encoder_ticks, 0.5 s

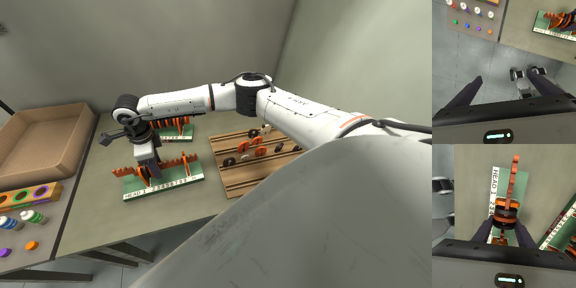R joints 76 19 -88 77 -103 85 -11, 512 -76 84, 0 0 -100, 94 -34 1, 56. L joints 116 64 -89 118 -68 106 -123, 359 280 344, 0 0 -100, 0 -100 0, 128. Torso joints 371. Base. Head -38 49. Camera 130 -48 587, 52 -40 -76, -61 -79 0
2911,2260,1050,2928,877,3014,1923,56,3366,2775,1037,3390,1274,3251,651,128,371,0,0,2048,1617,2609

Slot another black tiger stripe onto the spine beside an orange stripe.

2912,2263,1050,2934,877,3015,1926,71,3366,2775,1037,3389,1274,3251,651,128,371,0,0,2048,1617,2609
